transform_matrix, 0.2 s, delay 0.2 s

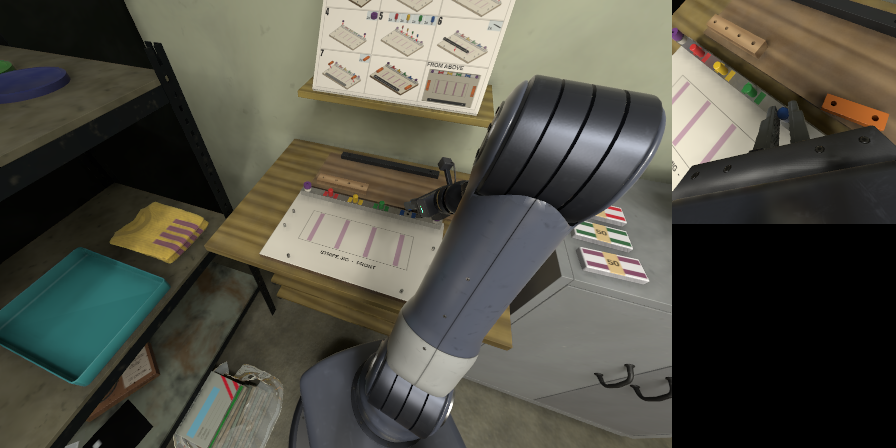R 457 -221 80, 69 17 -71, 25 -97 1, 15. Base. Camera 15 131 601, 63 -18 -76, -28 -96 0
matrix: 0.682 0.252 0.686 0.457 0.181 -0.968 0.175 -0.221 0.708 0.005 -0.706 0.080; gripper: 0.015
base: 0.000 0.000 0.000

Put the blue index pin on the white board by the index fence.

matrix: 0.690 0.243 0.682 0.457 0.173 -0.970 0.171 -0.221 0.703 0.001 -0.711 0.075; gripper: 0.000
